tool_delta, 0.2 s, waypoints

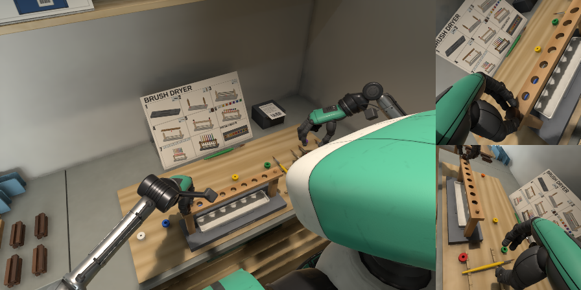R 281 563 629, -16 98 -10, -97 -13 21, 36, tips 15 21 124, 24 71 125, 6 73 125, -10 41 66, -21 39 59. L -116 597 425, 0 100 2, -8 2 -100, 18, tips 14 -29 124, 24 -61 125, 6 -63 125, -10 -43 56, -22 -42 51. Base. Camera 763, -3 66 75, 100 5 0

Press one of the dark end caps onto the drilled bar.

R468460525506497487494t500503500i500498500m500497500r500500500l500500499 L498500484501501501505t500503500i500495500m500496500r500500500l500500500 B500500500
